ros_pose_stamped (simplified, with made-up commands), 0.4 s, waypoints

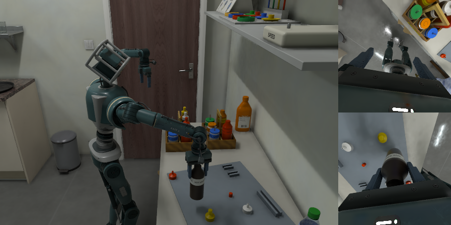R 220 -694 217, 0 1 -100, -97 26 1, 66. L 334 114 415, 0 0 -100, 0 -100 0, 110. Base. Camera -379 -1514 982, 44 80 -41, 87 -49 -1
right_pose: {position: {x: 0.2204, y: -0.6945, z: 0.2166}, orientation: {x: -0.608, y: 0.794, z: 0.005, w: 0.001}}
right_gripper: {position: 0.0659}
left_pose: {position: {x: 0.3337, y: 0.1136, z: 0.4152}, orientation: {x: -1.000, y: 0.000, z: 0.000, w: 0.000}}
left_gripper: {position: 0.1100}
base: {forward: 0.0000, left: 0.0000, turn_left: 0.000}

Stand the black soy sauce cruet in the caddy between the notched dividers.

right_pose: {position: {x: 0.2195, y: -0.6940, z: 0.2256}, orientation: {x: -0.608, y: 0.794, z: 0.004, w: 0.001}}
right_gripper: {position: 0.0632}
left_pose: {position: {x: 0.3337, y: 0.1140, z: 0.4148}, orientation: {x: -1.000, y: 0.000, z: 0.000, w: 0.000}}
base: {forward: 0.0002, left: 0.0001, turn_left: 0.000}
